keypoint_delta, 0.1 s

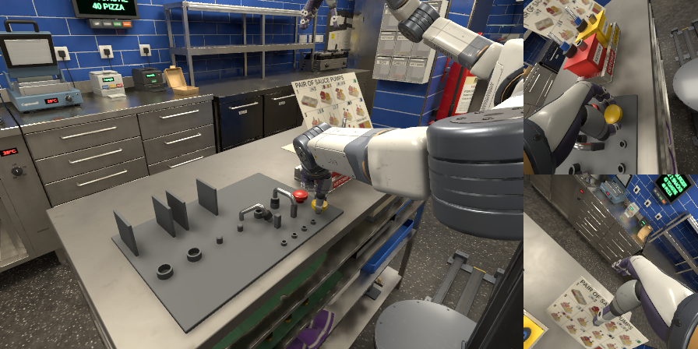R 188 -24 1040, 0 100 0, -83 0 56, 96, tips 15 -12 123, 21 106 124, 4 106 125, -13 107 122, -28 104 102. L 148 389 605, 0 100 0, -26 0 -97, 33, tips 15 -23 124, 24 -71 125, 6 -71 125, -10 -40 59, -21 -40 54. Base. Camera 421, 0 45 89, 100 0 0

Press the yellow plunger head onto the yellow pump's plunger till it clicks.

R500500500 L501471502503501515495501487t501486497i499507498m500507498r500499498l500499498 B500500500
